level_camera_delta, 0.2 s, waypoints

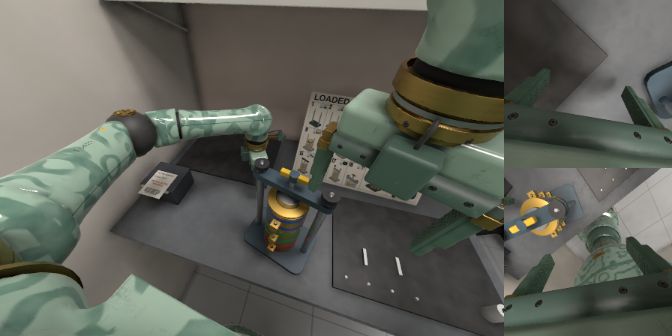R 130 191 121, 1 100 1, 74 0 -68, 110. L 10 475 440, -2 100 1, 19 1 -98, 110. Base. Camera 539, 0 72 70, 100 0 0

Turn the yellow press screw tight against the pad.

R501501498499500500500 L500501500 B500500500
